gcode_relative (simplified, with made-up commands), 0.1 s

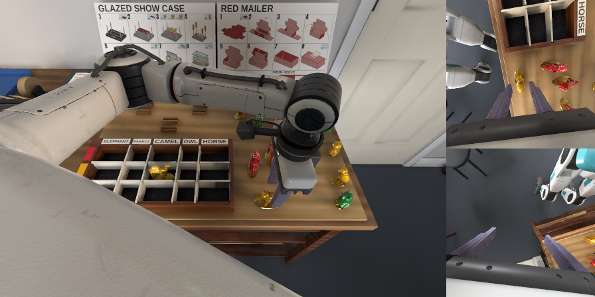R 332 -378 245, 0 0 -100, 0 100 0, 128. L 381 27 77, 0 0 -100, 89 46 0, 45. Base. Head 27 53. Camera 136 34 518, 54 28 -79, 46 -89 0

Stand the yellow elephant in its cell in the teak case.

T2 G91 G1 X0.3 Y0.1 Z-7.1 A0.0 B0.0 C0.0 S5.0
